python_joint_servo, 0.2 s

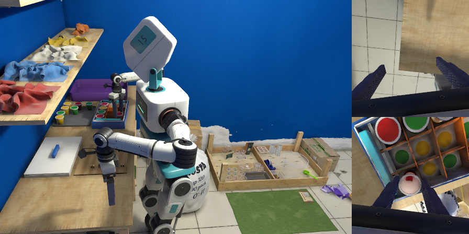R joints 95 125 -96 135 -93 91 58, 187 -471 82, -1 0 -100, -74 -68 0, 56. L joints 131 72 -124 117 -77 90 -139, 380 350 162, 0 0 -100, 0 -100 0, 128. Torso joints 389. Base. Camera 462 1201 956, -35 -81 -47, -93 37 5
right.servo_j([1.662, 2.178, -1.676, 2.362, -1.627, 1.592, 1.015])
right.gripper.move(0.056)
left.servo_j([2.292, 1.263, -2.169, 2.041, -1.347, 1.565, -2.427])
left.gripper.move(0.128)
torso.move(0.389)
base.move(0.000, 0.000, 0.000)

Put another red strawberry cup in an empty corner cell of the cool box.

right.servo_j([1.657, 2.181, -1.732, 2.362, -1.670, 1.544, 1.015])
right.gripper.move(0.054)
left.servo_j([2.291, 1.263, -2.170, 2.041, -1.348, 1.563, -2.427])
